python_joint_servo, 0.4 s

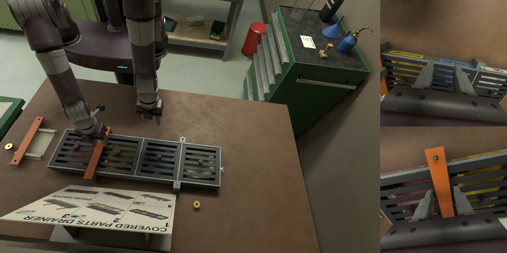R joints -29 35 44 70 0 31 30, 436 16 67, 1 0 -100, 1 100 0, 44. L joints 7 13 35 115 0 17 -8, 347 227 140, 0 0 -100, 0 100 0, 42. Torso joints 813. Base. Camera 776 365 812, -53 3 -85, -8 99 8
right.servo_j([-0.502, 0.605, 0.768, 1.219, -0.008, 0.538, 0.521])
right.gripper.move(0.044)
left.servo_j([0.129, 0.222, 0.610, 2.015, 0.001, 0.295, -0.135])
left.gripper.move(0.042)
torso.move(0.813)
base.move(0.000, 0.000, 0.000)

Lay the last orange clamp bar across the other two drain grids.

right.servo_j([-0.484, 0.461, 0.774, 1.324, -0.007, 0.572, 0.503])
left.servo_j([0.128, 0.221, 0.610, 2.016, 0.000, 0.294, -0.134])
